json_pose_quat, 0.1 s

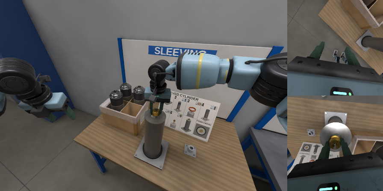R 508 -61 1087, 0 0 -100, 12 99 0, 34. L 419 323 1135, 26 3 -97, 11 -99 0, 66. Base. Camera 125 0 1442, 82 0 -57, 0 -100 0
{"right": {"position": [0.508, -0.061, 1.087], "rotation": [0.002, 0.062, 0.998, -0.001], "gripper": 0.034}, "left": {"position": [0.419, 0.323, 1.135], "rotation": [0.007, -0.990, -0.053, -0.131], "gripper": 0.066}, "base": [0.000, 0.000, 0.000]}

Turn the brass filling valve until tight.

{"right": {"position": [0.508, -0.061, 1.083], "rotation": [0.002, 0.209, 0.978, -0.001], "gripper": 0.000}, "left": {"position": [0.420, 0.323, 1.135]}}
